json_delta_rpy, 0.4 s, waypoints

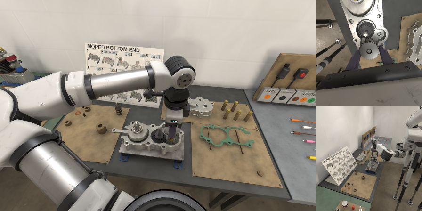R 558 -3 972, -1 0 -100, 100 1 -1, 54. Base. Camera 251 10 1388, 70 8 -71, 12 -99 0

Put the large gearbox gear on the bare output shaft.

{"arm": {"position": {"x": 0.0, "y": 0.1, "z": -25.7}, "grip": 0.40}}
